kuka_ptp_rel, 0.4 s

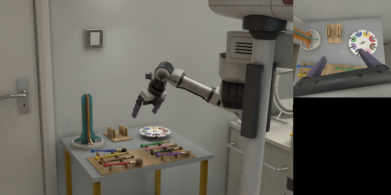R joints 75 65 -74 113 -127 88 36, 778 -175 945, 51 -6 -86, -13 -99 -1, 103. Torso joints 668. Camera -276 965 1377, 66 -72 -23, -74 -68 1

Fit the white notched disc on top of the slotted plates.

PTP_REL {A1 10.60, A2 -4.39, A3 -3.16, A4 -2.30, A5 0.54, A6 -5.52, A7 -13.17}
